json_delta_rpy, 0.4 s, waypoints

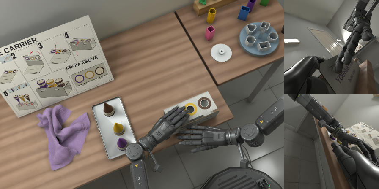R 362 155 832, 17 30 -94, 45 82 35, 30, tips 56 104 74, 27 144 97, 4 153 102, -17 145 98, -39 122 86. L 475 198 866, 27 -76 -59, -7 59 -80, 81, tips 15 -9 126, 19 -100 124, 4 -110 125, -14 -116 119, -31 -110 98. Base. Camera 191 401 2067, 36 -9 -93, -41 -91 -7

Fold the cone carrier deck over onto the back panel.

{"right": {"position": {"x": -12.8, "y": 0.3, "z": -4.0}, "rotation": {"roll": 0.0, "pitch": 0.2, "yaw": -0.2}, "thumb": {"thumb_x": 0.2, "thumb_y": -0.2, "thumb_z": 0.0}, "index": {"index_x": 0.0, "index_y": -0.4, "index_z": -0.1}, "middle": {"middle_x": 0.0, "middle_y": 0.1, "middle_z": -0.1}, "ring": {"ring_x": 0.1, "ring_y": 0.0, "ring_z": -0.1}, "little": {"little_x": -3.0, "little_y": 2.0, "little_z": -2.0}}, "left": {"position": {"x": -1.0, "y": -1.2, "z": -6.1}, "rotation": {"roll": 0.1, "pitch": 0.1, "yaw": 0.0}, "grip": 0.98, "thumb": {"thumb_x": -0.2, "thumb_y": 15.1, "thumb_z": -1.9}, "index": {"index_x": 0.8, "index_y": 2.0, "index_z": 0.5}, "middle": {"middle_x": 0.0, "middle_y": 0.1, "middle_z": 0.0}, "ring": {"ring_x": 0.1, "ring_y": 0.2, "ring_z": 0.1}, "little": {"little_x": 0.3, "little_y": 0.2, "little_z": 0.6}}, "base": {"forward": 0.1, "left": 0.1, "turn_left": 0.0}}
